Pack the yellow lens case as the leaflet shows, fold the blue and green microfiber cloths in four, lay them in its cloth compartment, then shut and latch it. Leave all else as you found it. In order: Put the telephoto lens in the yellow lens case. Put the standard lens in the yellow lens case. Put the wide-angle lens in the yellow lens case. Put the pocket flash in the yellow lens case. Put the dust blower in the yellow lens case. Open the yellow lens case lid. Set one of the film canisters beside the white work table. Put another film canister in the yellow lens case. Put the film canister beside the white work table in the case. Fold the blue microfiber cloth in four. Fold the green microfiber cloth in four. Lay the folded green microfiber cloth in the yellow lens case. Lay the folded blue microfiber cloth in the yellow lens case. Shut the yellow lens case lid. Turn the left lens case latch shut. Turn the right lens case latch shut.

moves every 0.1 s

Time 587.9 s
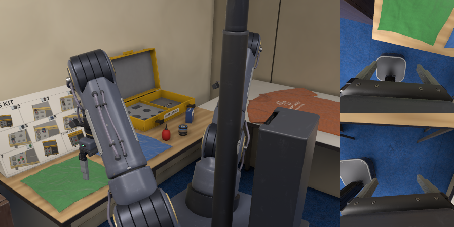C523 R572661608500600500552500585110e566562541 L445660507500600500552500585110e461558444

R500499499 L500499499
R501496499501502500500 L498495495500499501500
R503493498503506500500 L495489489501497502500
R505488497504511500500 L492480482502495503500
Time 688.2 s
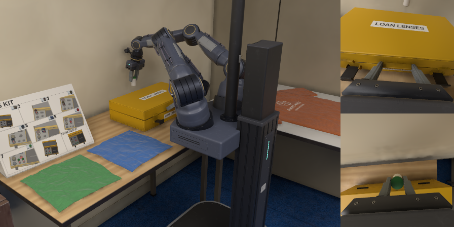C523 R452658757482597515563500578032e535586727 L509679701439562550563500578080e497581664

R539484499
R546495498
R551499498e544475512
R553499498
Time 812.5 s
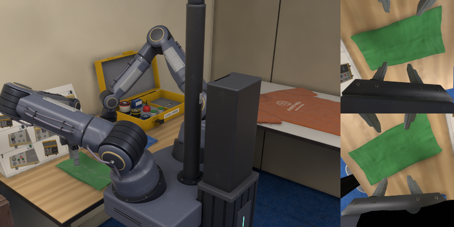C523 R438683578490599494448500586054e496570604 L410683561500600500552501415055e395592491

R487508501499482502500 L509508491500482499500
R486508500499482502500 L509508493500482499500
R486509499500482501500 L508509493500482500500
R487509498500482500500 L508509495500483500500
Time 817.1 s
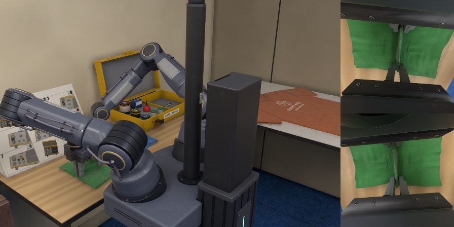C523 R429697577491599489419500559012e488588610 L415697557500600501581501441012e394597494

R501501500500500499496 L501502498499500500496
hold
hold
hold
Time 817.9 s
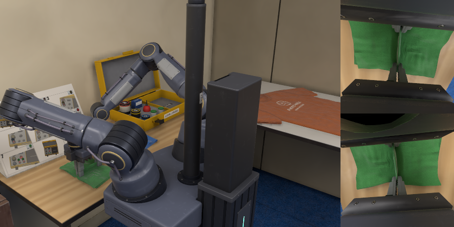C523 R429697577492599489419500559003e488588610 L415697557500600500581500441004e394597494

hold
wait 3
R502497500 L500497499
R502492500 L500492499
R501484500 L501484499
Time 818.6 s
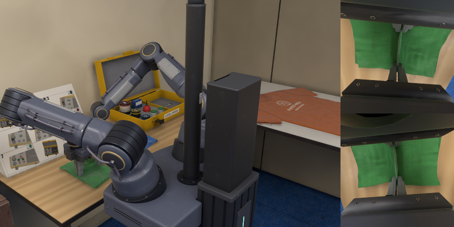C523 R429695577492599489419500559003e488587610 L414696557500600500581500441004e394596493

R501477499 L502478498
R502473499 L501473498500500500500
R503470498 L502471498e502486491
R504469497 L504469497
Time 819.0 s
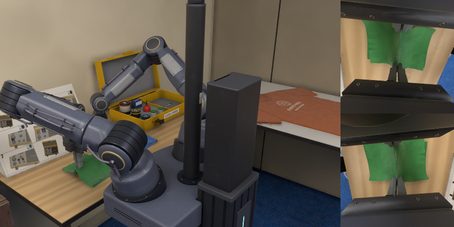C523 R429685577492599489419500559003e492580609 L415685557500600500581500441004e395590490

R506469496 L505469495
R509468493 L508468493
R512470491500501500500 L511470491500501500500
R515473488 L514473489
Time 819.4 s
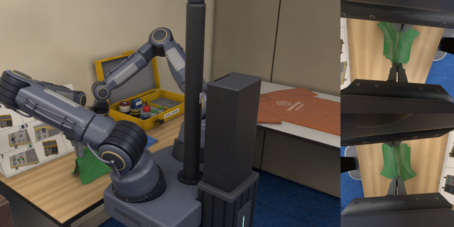C523 R433672574491599489420500560003e498571607 L418672554500600501580500441004e398581486

R519477486500502500500e515483496 L517477486499502500500e505486489
R522483483 L521483483499502500500
R525487481500502500500 L524487481500502500500
R526492480500502499500 L525493480500502500500
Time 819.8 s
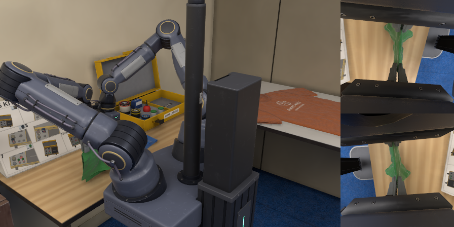C523 R441664567491599489421499561003e505564605 L426664548500600500579500439004e400574481

R527496479500502499500 L525496480
R526499480 L524499480e504494494
R523500482 L522500482500501500500
R518501486 L517501486
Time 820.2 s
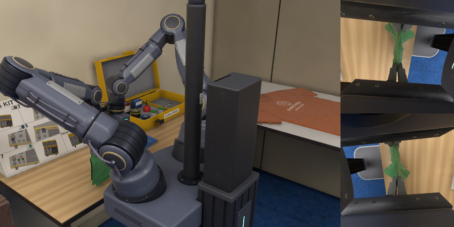C523 R451663559491599489422500563003e508558601 L436663540500600501578501437004e403570478

R513502491 L512501490
R507501496 L506501495
hold
hold
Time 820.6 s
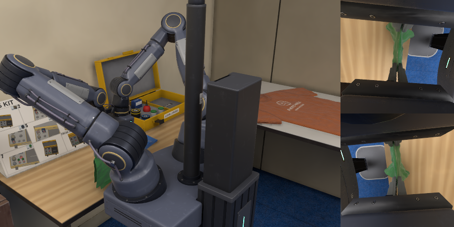C523 R455664557491599489422500563003e509557600 L439664537500600501578501437004e403569478

hold
hold
hold
hold
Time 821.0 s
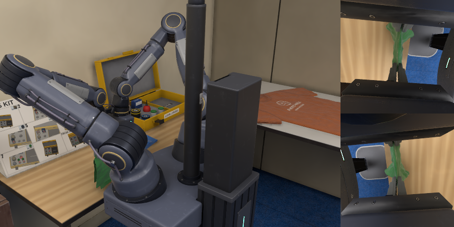C523 R455664557491599489422500563003e509557600 L439664537500600501578500437004e403569478

hold
hold
hold
hold
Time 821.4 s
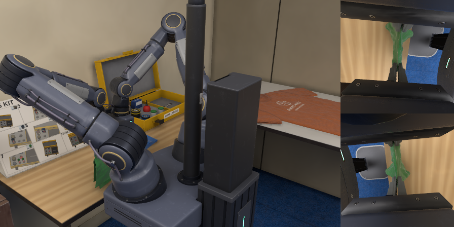C523 R455664557491599489422500563003e509557600 L439664537500600501578500437004e403569478

hold
hold
hold
hold
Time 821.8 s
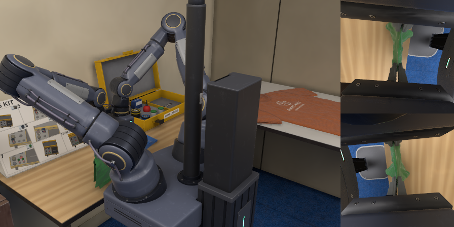C523 R455664557491599489422500563003e509557600 L439664537500600501578500437004e403569478

hold
hold
hold
R500500500 L500501500
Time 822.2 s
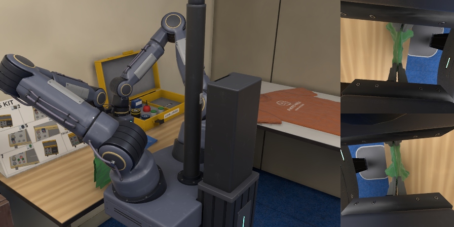C523 R455664557491599489422500563003e509557600 L439664537500600501578500437004e403569478

R499504501 L499504501
R497508503 L498507502
R495511505 L495511504
R493513506 L492514506
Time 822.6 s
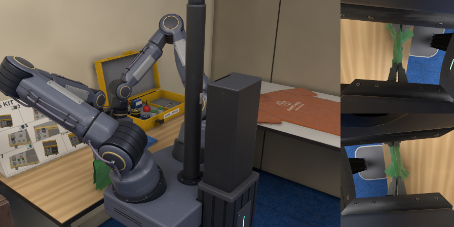C523 R453667558491599489422500563003e506559601 L438667539500600500578500437004e402571479

R490514509 L489514509
R487512511 L487513510
R484510513 L484511513
R481509515 L481509515500500500500e492515506
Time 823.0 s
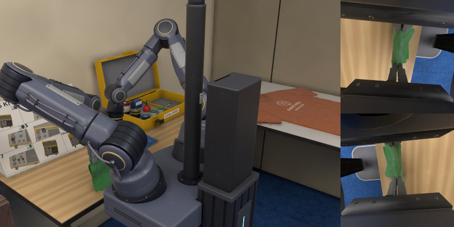C523 R447672562492599489422500563003e502564603 L432673543500600500578500437004e400576483

R479507517e492516510 L479506516e493515506
R477505519e493517510 L477505518e494514506
R477504519 L477504518
R477504518 L476504518
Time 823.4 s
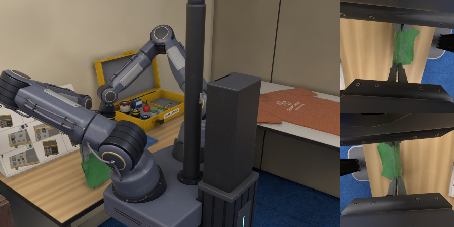C523 R438675570492599489422500563003e498571607 L423675551501600500578500437004e397582485

R479506517 L478506517
R481507516 L481508515
R486508512 L485509512
R490508508 L490508508
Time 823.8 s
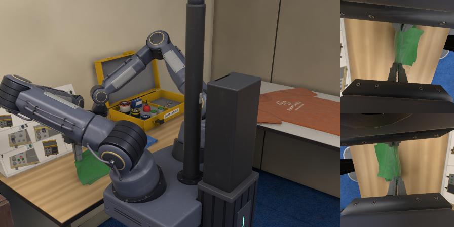C523 R430678577492599489422501563003e495576608 L414679558501600500578500437004e396586489

R495505504 L495504504
hold
hold
hold
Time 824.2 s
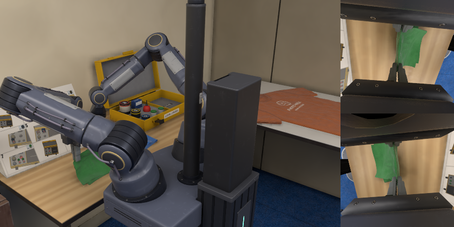C523 R428680578492599489422500563003e494578609 L413680559500600500578500437004e396588490

L501500499
hold
hold
L501500499
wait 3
R498503503498501497500 L497503502497500497500
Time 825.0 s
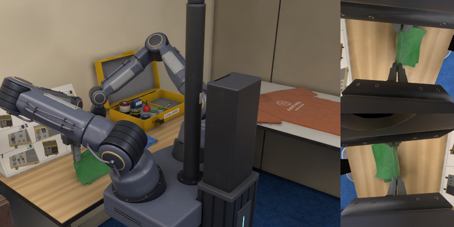C523 R428680578492599489422501563003e494578608 L413680559501600500578500437004e396588490

R494508506495501494500 L493508505495500494500
R489513509493500491500 L489513508493500491500e495528514
R487516510492500490500 L487516509491500490500
R487518510491500489500 L487518510491500489500
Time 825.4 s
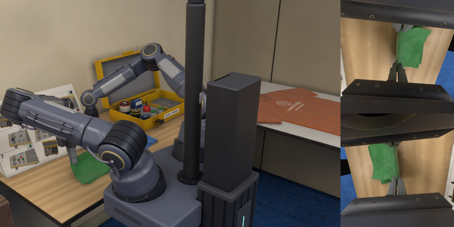C523 R423686582505597478424518562003e488588611 L408686562514598489577482438004e395597495

R489518511491500489500 L488518510491500489500
R490516509492500490500 L489516509492500490500
R490513508493500491500 L490514507493500491500
R492511506494500491500 L492511505493501492500
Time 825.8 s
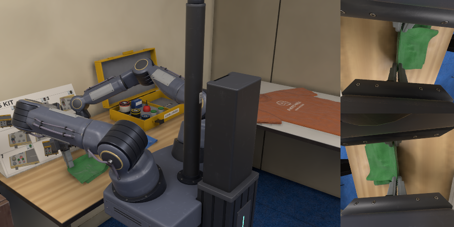C523 R419692586519592466428536559003e480604609 L403693566529593478572464441004e397610505

R495508504495500493511 L495508504494501493510
R498504502497500496500 L498504502496500496500
hold
hold
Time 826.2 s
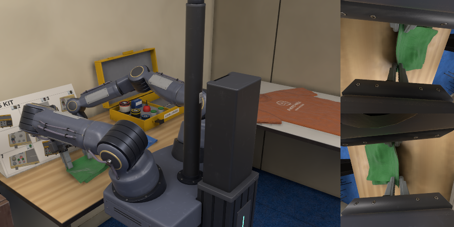C523 R418694586524590463430542557014e476610606 L402695567533590473570457443013e399615511

hold
R501499500500500500500
hold
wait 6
L501498499
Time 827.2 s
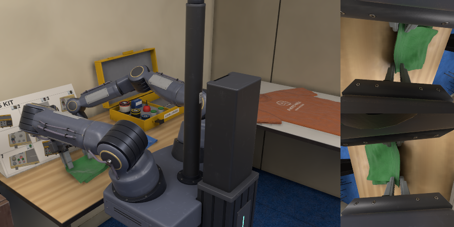C523 R418694587524590463430542557014e476610606 L402695567533590473570457443014e399615511

hold
hold
hold
R499499501501500502500 L498499502501500502500
R496499503503500504503 L495499504503500504503
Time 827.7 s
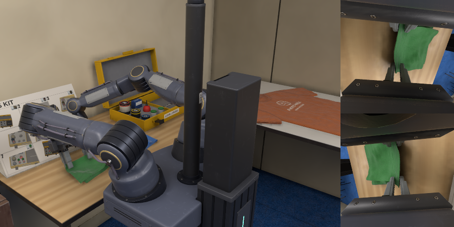C523 R417694587522591464429540558014e476610606 L401695568532591474571459443014e399615511

R493499506506500507500 L493498505506500507500
R492499507508500509500 L492498506508500509500
R491498508509500511500 L490498508509500511500
R490498508509500512505e508489505 L490499509509500512505e495491491
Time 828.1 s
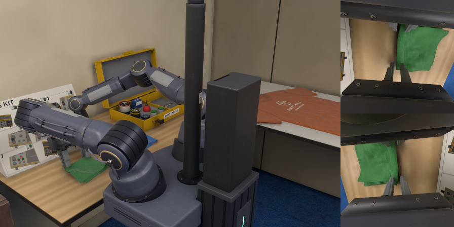C523 R413694590510596474425524561019e478605607 L398694571519597485575476439019e398610508

R489496508509500512500 L490497508509500512500
R490494507508500511505 L491494507509500511505
R492489506508500510500 L492489506508500510500
R495485504507500508506 L494485503506500508506
